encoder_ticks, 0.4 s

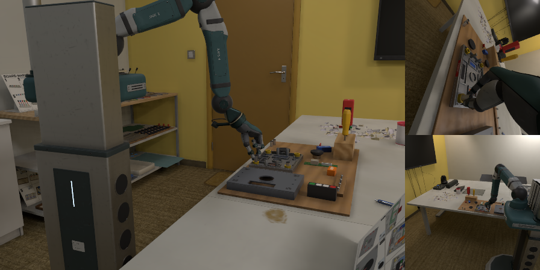R joints 62 60 114 -36 -32, 296 -454 57, -22 -28 -94, 80 -60 -1, 2, tips 15 34 125, 16 58 126, 7 44 65. Torso joints 737. Base. Camera -902 -705 416, 91 35 -22, 36 -93 -1
2753,2733,3346,1642,1679,2,15,34,125,16,58,126,7,44,65,737,0,0,2048

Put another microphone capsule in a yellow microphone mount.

2753,2741,3340,1639,1679,0,16,44,122,17,47,123,7,44,65,737,0,0,2048
